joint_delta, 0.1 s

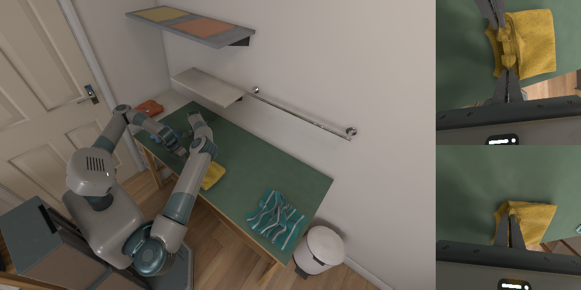R joints 106 -17 -121 51 -58 98 60, 615 88 49, -17 -37 -91, 2 -93 37, 4. L joints 91 44 -88 131 -97 70 -92, 497 87 48, 16 -37 -91, -4 -93 37, 4. Torso joints 536. Base. Camera 75 -496 995, 52 44 -73, 66 -75 2

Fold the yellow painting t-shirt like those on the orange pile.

R500502500501499499499502 L500498500500500500502502 B500500500
